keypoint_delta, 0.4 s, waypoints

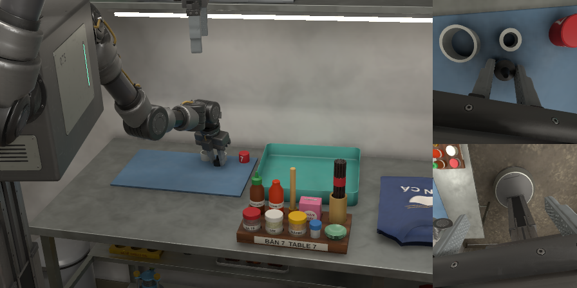R -50 347 1244, 0 100 0, -8 0 -100, 110. L -43 978 1962, 13 97 22, 84 1 -54, 29. Base. Camera 1004, -2 42 91, 100 5 0

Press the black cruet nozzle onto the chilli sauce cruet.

R500500499 L501494498493498507510499495 B500500500
